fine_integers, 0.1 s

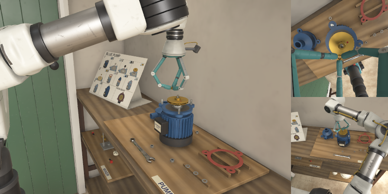R 612 -36 199, 0 0 -100, -81 -58 0, 9, tips 0 -11 166, 10 6 167, -9 5 167. Camera 176 -742 460, 40 86 -31, 91 -42 1
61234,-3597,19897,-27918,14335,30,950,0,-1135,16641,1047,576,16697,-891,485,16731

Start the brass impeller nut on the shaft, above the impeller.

62803,-4927,19270,-28335,13473,-82,0,0,-862,16443,629,411,16406,-433,229,16429
